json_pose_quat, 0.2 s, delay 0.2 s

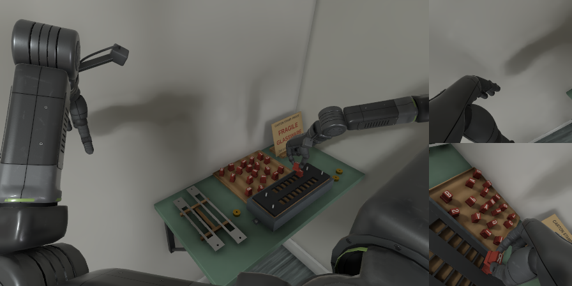R 427 -339 118, -10 -12 -99, 99 9 -11, 6, tips 15 32 124, 15 61 125, 7 45 63, -10 43 56, -22 42 51. L 555 287 414, 0 0 -100, -100 0 0, 96, tips 15 12 123, 21 -106 124, 4 -106 125, -13 -107 122, -28 -104 102. Base. Camera 18 349 704, 66 -51 -56, -61 -79 0
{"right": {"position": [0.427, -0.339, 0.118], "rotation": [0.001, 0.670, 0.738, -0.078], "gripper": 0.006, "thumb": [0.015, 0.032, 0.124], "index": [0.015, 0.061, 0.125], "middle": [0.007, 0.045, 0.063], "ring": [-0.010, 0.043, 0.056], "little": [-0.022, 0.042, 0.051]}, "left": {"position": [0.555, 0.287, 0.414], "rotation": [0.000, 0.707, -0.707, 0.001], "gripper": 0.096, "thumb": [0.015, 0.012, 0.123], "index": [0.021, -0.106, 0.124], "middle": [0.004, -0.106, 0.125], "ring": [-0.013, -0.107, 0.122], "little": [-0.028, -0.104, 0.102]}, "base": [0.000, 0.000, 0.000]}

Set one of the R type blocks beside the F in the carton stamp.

{"right": {"position": [0.421, -0.336, 0.093], "rotation": [-0.008, 0.700, 0.710, -0.077], "gripper": 0.000, "thumb": [0.016, 0.045, 0.120], "index": [0.018, 0.047, 0.121], "little": [-0.022, 0.042, 0.050]}, "left": {"position": [0.556, 0.287, 0.414]}}
